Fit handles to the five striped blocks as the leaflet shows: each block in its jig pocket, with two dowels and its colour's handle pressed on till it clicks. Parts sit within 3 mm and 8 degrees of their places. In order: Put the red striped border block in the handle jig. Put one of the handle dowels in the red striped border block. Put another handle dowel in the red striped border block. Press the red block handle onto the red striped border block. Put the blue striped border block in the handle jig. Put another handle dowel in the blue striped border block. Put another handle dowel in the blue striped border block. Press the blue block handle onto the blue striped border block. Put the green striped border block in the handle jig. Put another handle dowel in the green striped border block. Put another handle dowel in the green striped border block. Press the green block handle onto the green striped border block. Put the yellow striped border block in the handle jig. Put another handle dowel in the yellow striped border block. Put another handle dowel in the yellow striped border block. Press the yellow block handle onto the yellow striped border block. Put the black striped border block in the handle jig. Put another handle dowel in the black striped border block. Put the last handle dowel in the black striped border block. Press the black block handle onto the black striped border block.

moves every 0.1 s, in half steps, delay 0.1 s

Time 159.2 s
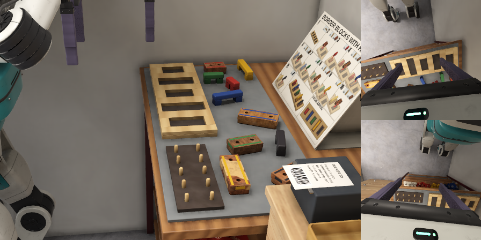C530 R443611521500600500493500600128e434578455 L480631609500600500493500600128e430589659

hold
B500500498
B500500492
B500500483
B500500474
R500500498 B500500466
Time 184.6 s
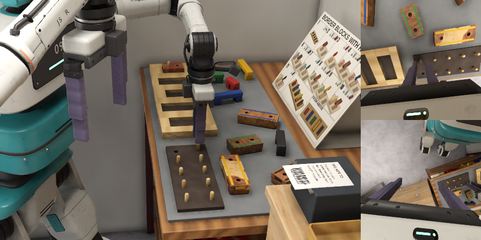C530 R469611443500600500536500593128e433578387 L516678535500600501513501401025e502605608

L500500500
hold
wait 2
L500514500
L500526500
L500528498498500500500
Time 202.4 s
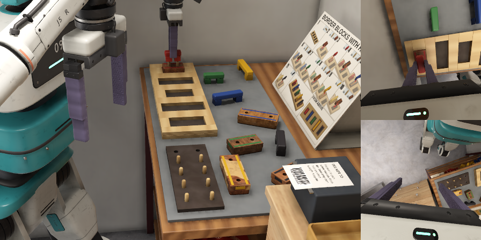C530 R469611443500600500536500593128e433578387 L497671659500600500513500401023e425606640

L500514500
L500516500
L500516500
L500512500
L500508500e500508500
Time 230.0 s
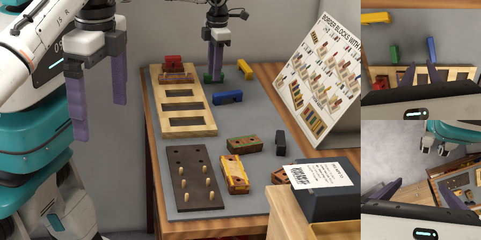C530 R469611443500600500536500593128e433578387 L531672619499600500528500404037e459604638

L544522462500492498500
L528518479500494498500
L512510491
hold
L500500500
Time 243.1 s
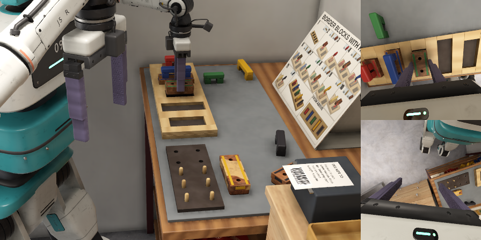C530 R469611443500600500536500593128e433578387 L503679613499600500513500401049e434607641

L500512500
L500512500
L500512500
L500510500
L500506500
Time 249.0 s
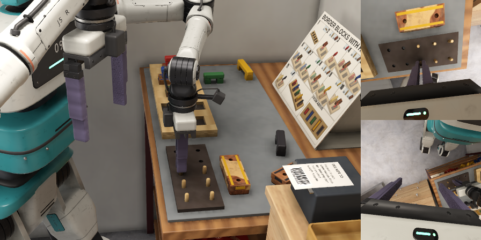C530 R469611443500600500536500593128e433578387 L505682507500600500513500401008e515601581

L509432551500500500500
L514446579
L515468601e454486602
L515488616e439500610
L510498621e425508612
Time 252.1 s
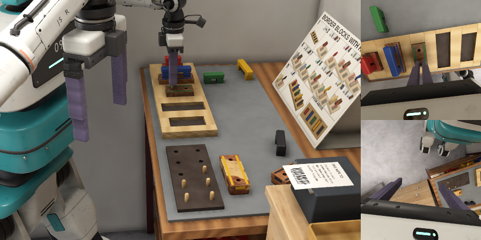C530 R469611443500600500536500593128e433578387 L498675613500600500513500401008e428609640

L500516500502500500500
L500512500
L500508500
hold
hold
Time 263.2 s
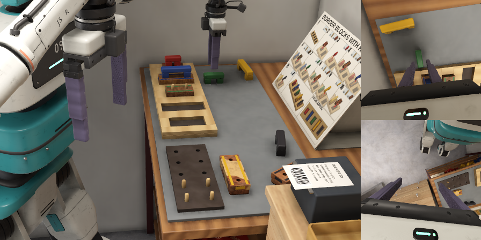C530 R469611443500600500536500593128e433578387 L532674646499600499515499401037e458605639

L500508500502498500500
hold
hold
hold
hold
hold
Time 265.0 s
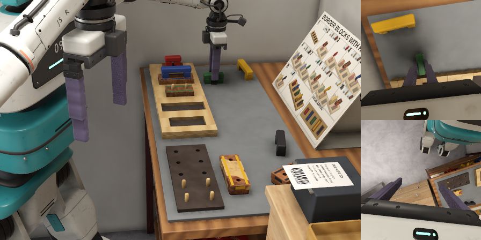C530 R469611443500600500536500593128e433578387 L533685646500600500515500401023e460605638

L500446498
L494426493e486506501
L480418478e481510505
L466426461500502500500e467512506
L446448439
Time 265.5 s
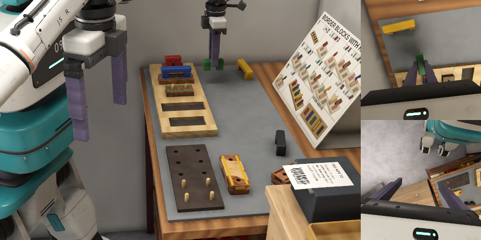C530 R469611443500600500536500593128e433578387 L532672645500600500516500401023e456606639

L431472421
L420490413499502502500
L420502411
L428520419
L442532432497502503500
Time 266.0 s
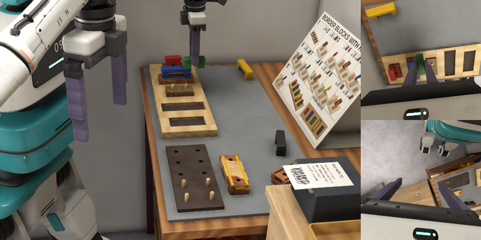C530 R469611443500600500536500593128e433578387 L513662624501600501514501401023e441609641

L462532456
L480526476
L491514490
L497504497
hold
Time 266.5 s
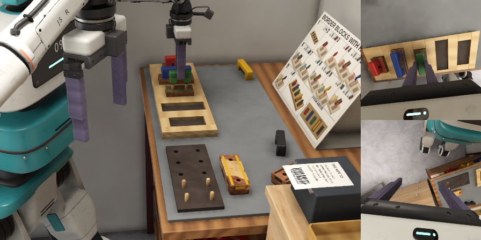C530 R469611443500600500536500593128e433578387 L504669614500600500513500401023e434609640

hold
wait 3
L498506499
L498510499
L500512498
L500512500
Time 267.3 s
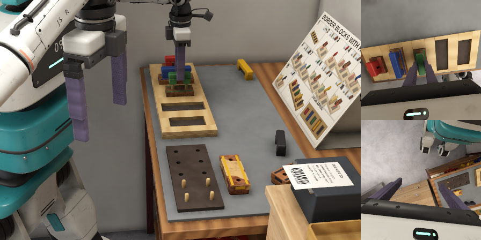C530 R469611443500600500536500593128e433578387 L503670613500600500513500401023e434609640

L500514500
L500516500
L500516500
L500514502
L500512500
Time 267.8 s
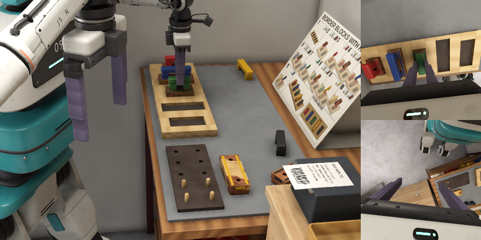C530 R469611443500600500536500593128e433578387 L503675613500600500513500401023e433609640

L500510500
L500510500
L500510500
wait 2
L500506500
L500502500500498502515
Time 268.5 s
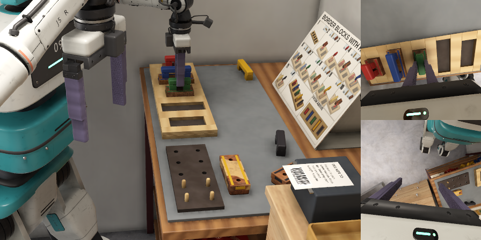C530 R469611443500600500536500593128e433578387 L503675613500600500513500401023e434609640

L500500500500498500509
L500500500500500500500
hold
hold
hold
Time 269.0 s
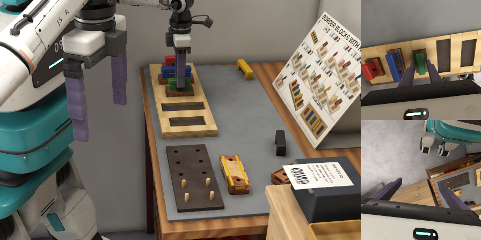C530 R469611443500600500536500593128e433578387 L503675613500600500513500401034e434609640

L500498500
L500486500
L500472498
L500466498
L502470493500502500531
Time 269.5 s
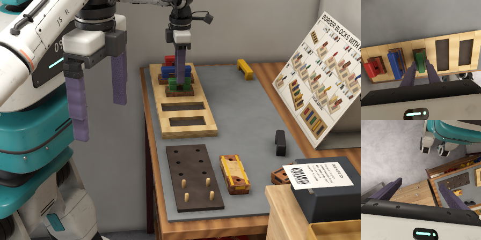C530 R469611443500600500536500593128e433578387 L503672613500600500513500401032e434608640

L508484475498510500500e519502501
L517494452500520500500e541504500
L528500421500534500500
L536500396500544500500
L537502384500550500500
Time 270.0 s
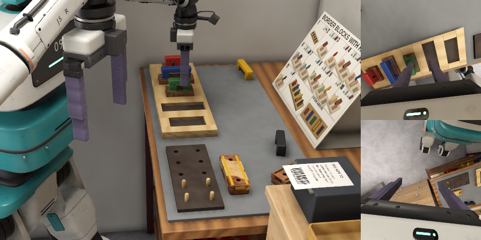C530 R469611443500600500536500593128e433578387 L508668599500600500493500400063e443608641

L540500379500552500500
L539500377498552500500
L541500376498552500500
L542500378498552499500
L542500378498552499500
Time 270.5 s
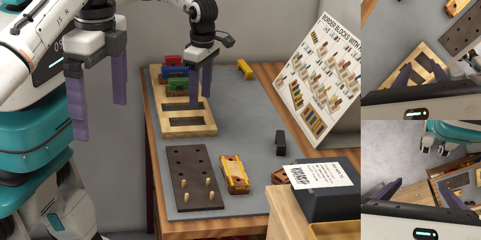C530 R469611443500600500536500593128e433578387 L519668566499600501446500416063e477600631

L541500376498552499500
L541498376498552499500e591478401
L542498378498552500500e580482393
L543498378498552499500e568492392
L540506381498550499500e556500393
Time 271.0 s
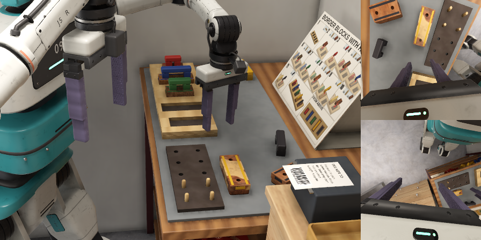C530 R469611443500600500536500593128e433578387 L530668532499600501412499453063e504595605

L538512389498548499500e544502394
L531528410500538498500e529512412
L523542436499526496500
L515540467498514499500
L508528490498506499500
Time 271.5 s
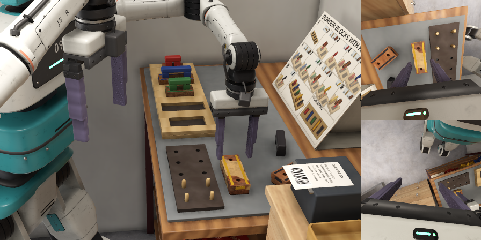C530 R469611443500600500536500593128e433578387 L538675507499600501401500487063e515598579

hold
hold
L500500500
hold
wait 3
L500516502
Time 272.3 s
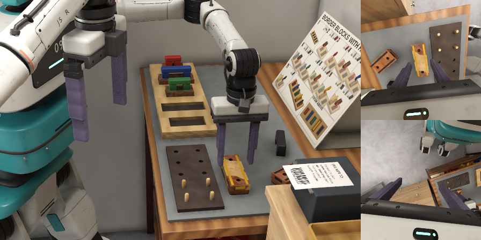C530 R469611443500600500536500593128e433578387 L538677507500600500401500488063e515600577

L500532502500498500500
L500536502
L500530500500500500476
L500520500
L500512500
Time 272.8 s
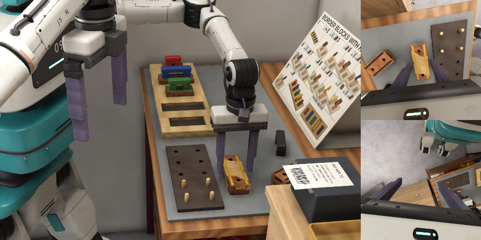C530 R469611443500600500536500593128e433578387 L539684507500600500401500487063e515603577

hold
hold
hold
L495488514500492500500
L488472534500482500500
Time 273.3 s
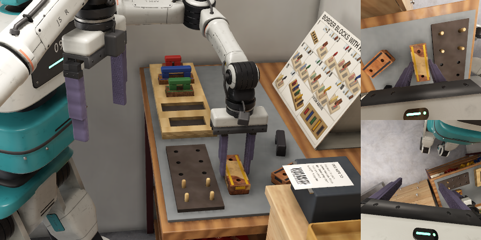C530 R469611443500600500536500593128e433578387 L538685507500600500401500486049e515603577

L477450564500466500500
L465442589500452500500
L457458608500442500500
L454480619500436502500
L453494623501434504500e430498608
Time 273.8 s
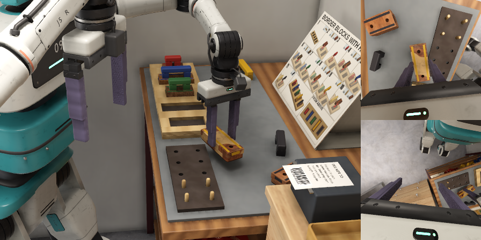C530 R469611443500600500536500593128e433578387 L530674530501600499415501447049e508598598

L453498623500434502500e417502605
L451500624500434502500e405512598
L453500623500434502500e393516591
L453500623500434502500
L452500621502434501500
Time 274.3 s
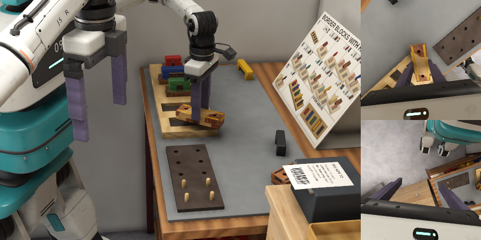C530 R469611443500600500536500593128e433578387 L517674563501600499463499407049e483601627

L455502615502438501500
L461506600502446501500e389518534
L471512573500462502500
L485516545500476502500
L493512522
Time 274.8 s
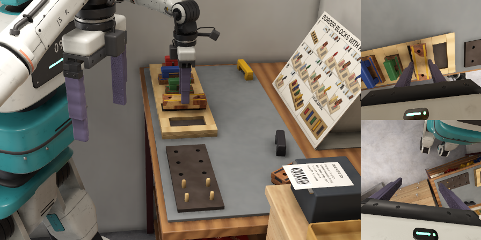C530 R469611443500600500536500593128e433578387 L507675588500600499508499400049e452605640

L498504507502498500500
hold
hold
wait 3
L500502500
L502504500
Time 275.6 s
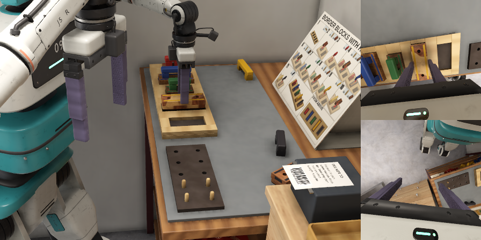C530 R469611443500600500536500593128e433578387 L506677591500600500513500401049e450605640

L500506500
L500506500
L500508500
L500510500
L500512500
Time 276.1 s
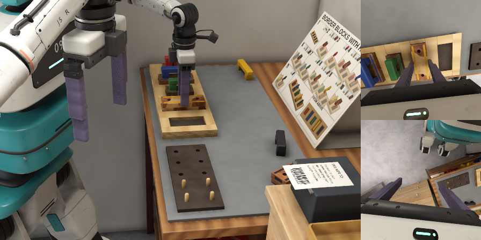C530 R469611443500600500536500593128e433578387 L506679591500600500513500401049e450605640

L500510500
L500506500
hold
hold
L500500500
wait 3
L500500500500500500514
L500500500500500500509
hold
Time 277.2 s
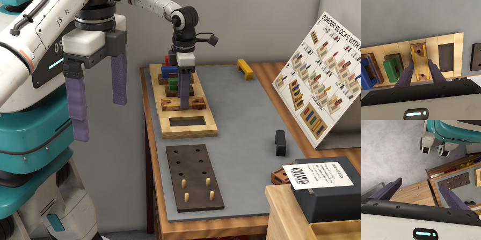C530 R469611443500600500536500593128e433578387 L506681591500600500513500401049e450605640

hold
hold
hold
L500496500
L500484500
L500476494
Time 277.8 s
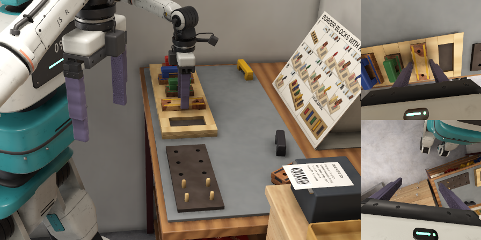C530 R469611443500600500536500593128e433578387 L506680591500600500513500401058e450605640

L499476482
L500482461
L501490432
L501498407500500500467
L501500388
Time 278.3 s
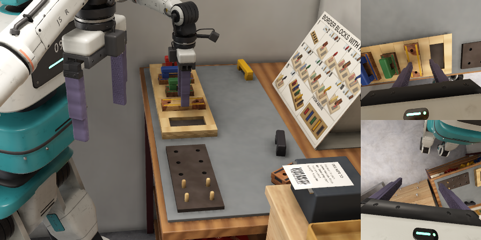C530 R469611443500600500536500593128e433578387 L506675584500600500513500401058e458604639

L500500378
L500500376
L500500378e615484415
L502500378e608480403
L502498376e595484396
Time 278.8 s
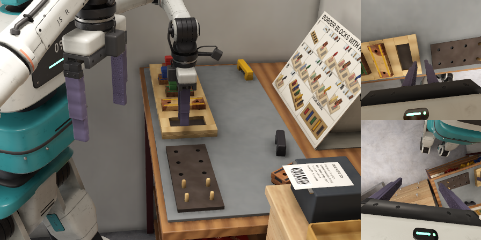C530 R469611443500600500536500593128e433578387 L506675549500600501513501401025e490600622

L500500376
L500500376498500500500
L500498376
L501500382
L500504393
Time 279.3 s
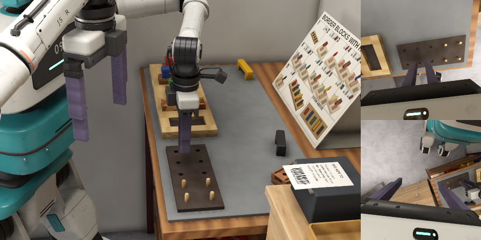C530 R469611443500600500536500593128e433579387 L507675519500600501513501401025e512598589

L500510411e516502416
L501514440
L502516467
hold
L501502498
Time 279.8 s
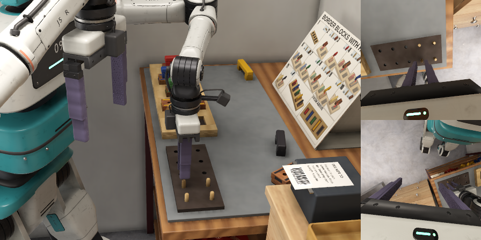C530 R469611443500600500536500593128e433578387 L507678495500600501513501401025e516599567

hold
hold
hold
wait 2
L500514502
L502526501
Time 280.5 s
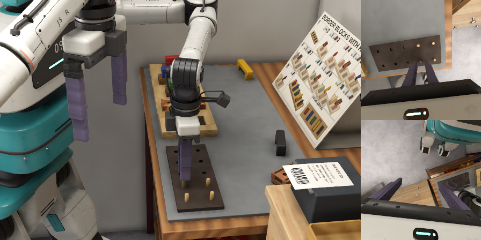C530 R469611443500600500536500593128e433578387 L507678494500600500513500401025e516600568

L502528501
L500524500498500500474
L500518498
L500510500
hold
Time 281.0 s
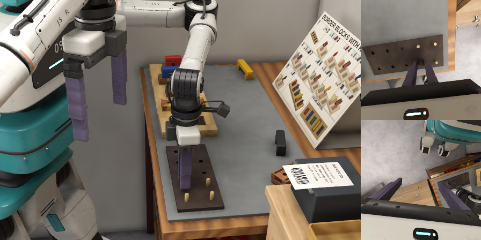C530 R469611443500600500536500593128e433578387 L507685494500600500513500401013e516603568

hold
hold
L500488500
L500470502
L501444512
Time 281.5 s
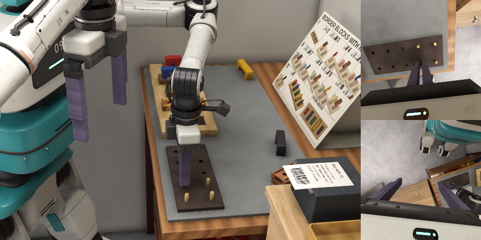C530 R469611443500600500536500593128e433578387 L507683494500600499513499401008e516603568

L505428528
L508432558
L511446584
L510468607e471484604
L507488620e457494618
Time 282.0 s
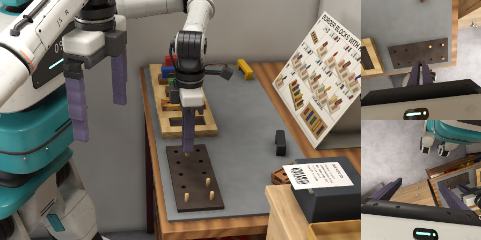C530 R469611443500600500536500593128e433578387 L509667509500600499513499401008e514595582

L502500623e445506619
L498502624e433512612
L492500626e420512607
L486500625
L481502622
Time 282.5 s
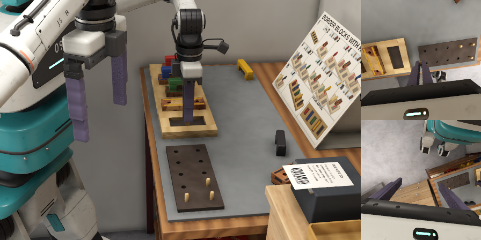C530 R469611443500600500536500593128e433578387 L509666540500600499513499401008e497597615

L477502621
L471502623504500501500
L464502620
L464504610
L466508595e382528523
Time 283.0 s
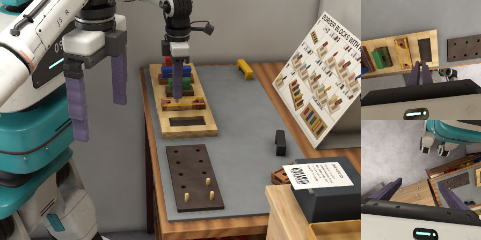C530 R469611443500600500536500593128e433578387 L501666576500600499513499401008e462603637

L474514568e416518511
L484516541e446508505
L493512520
hold
L500500500
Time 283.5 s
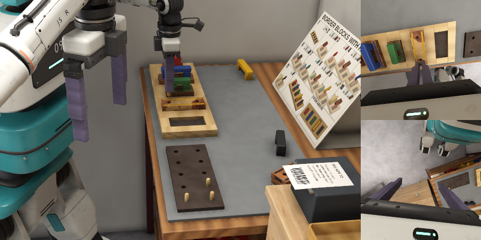C530 R469611443500600500536500593128e433578387 L496669589500600500513500401008e441607641

hold
hold
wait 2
L500514500
L500528500
L500528500
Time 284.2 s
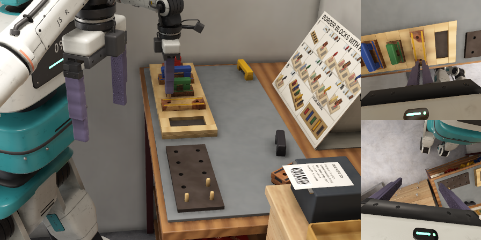C530 R469611443500600500536500593128e433578387 L495670589500600500513500401008e441607641

L500524500
L500520500
L500518500
L500516500
L500512500
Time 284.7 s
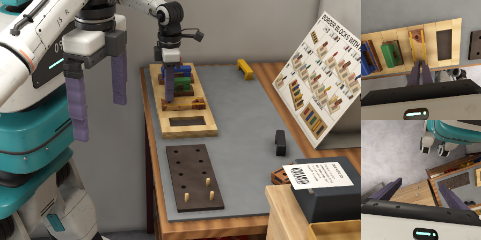C530 R469611443500600500536500593128e433578387 L496678589499600500513500401008e441606641

L500506500
L500502500
hold
hold
L500502500500500500514
L500502500500500500510
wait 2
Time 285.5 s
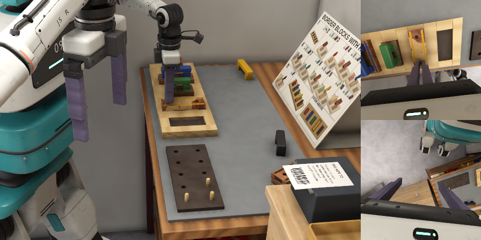C530 R469611443500600500536500593128e433578387 L495679589500600500513500401018e442606641

hold
hold
L500492500
L500478500
L503468495
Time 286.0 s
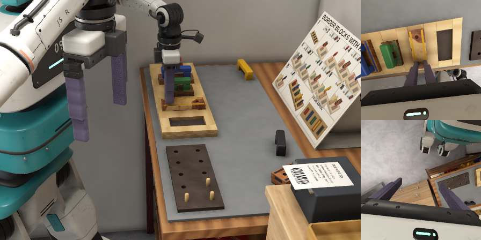C530 R469611443500600500536500593128e433578387 L495677589500600500513500401018e442606641

L505466486
L514474464500500500507
L525488434
L535498409
L540502389
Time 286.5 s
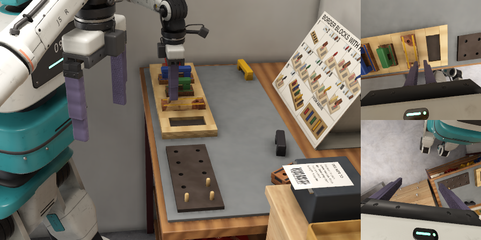C530 R469611443500600500536500593128e433578387 L499671581500600500513500401018e452605640

L542500378498500500500
L541500376e635474421
L539500377
L537498377
L532500374
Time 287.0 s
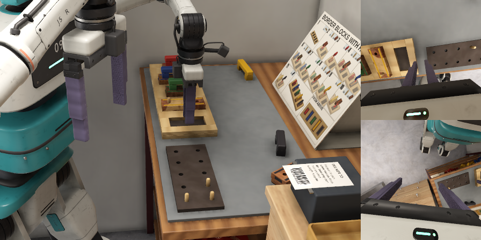C530 R469611443500600500536500593128e433578387 L511671545499600501513501401025e491598621

L534500374
L532500374
L530500373e552490378
L526510382
L524524399
